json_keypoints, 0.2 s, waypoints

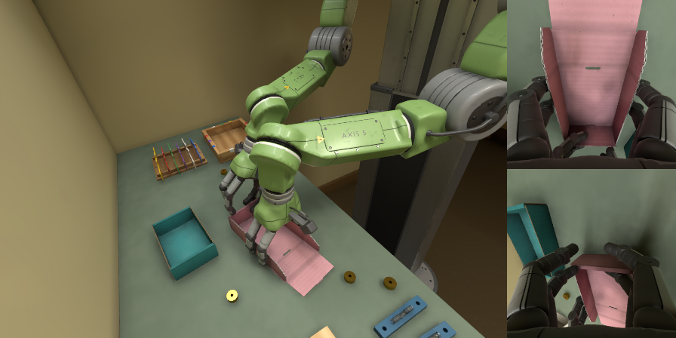R 441 -138 45, 42 -4 -91, -90 13 -42, 35, tips 18 -26 147, 18 26 147, -18 27 147, -18 -29 146. L 428 -10 23, 0 -11 -99, 100 5 0, 99, tips 18 59 148, 18 -56 149, -18 -56 148, -18 58 148. Base. Camera 639 288 491, -41 -70 -59, -80 58 -13
{"right": {"points": [390.6, -132.7, 154.3, 465.6, -141.3, 57.0, 415.9, -134.3, 33.8], "thumb": [18.4, -25.7, 146.5], "index": [18.4, 25.7, 146.8], "middle": [-18.4, 27.1, 146.7], "ring": [-18.4, -29.1, 145.8]}, "left": {"points": [427.9, 3.2, 141.9, 487.5, -7.0, 22.4, 368.5, -12.6, 22.9], "thumb": [18.0, 58.8, 147.8], "index": [18.4, -56.3, 148.7], "middle": [-18.4, -56.1, 148.0], "ring": [-18.4, 58.2, 147.9]}, "base": [0.0, 0.0, 0.000]}

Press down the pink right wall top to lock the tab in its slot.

{"right": {"points": [393.1, -127.0, 154.3, 465.7, -141.4, 55.8, 415.7, -132.2, 33.4], "thumb": [18.4, -25.8, 146.5], "index": [18.4, 25.8, 146.8], "middle": [-18.4, 21.7, 145.9], "ring": [-18.4, -22.6, 147.6]}, "left": {"points": [427.9, 3.2, 141.4, 491.1, -5.5, 22.1, 366.2, -10.5, 21.8], "thumb": [18.0, 61.7, 147.7], "index": [18.4, -60.1, 148.6], "middle": [-18.4, -59.9, 147.9], "ring": [-18.4, 61.4, 147.8]}, "base": [0.6, 0.5, 0.001]}
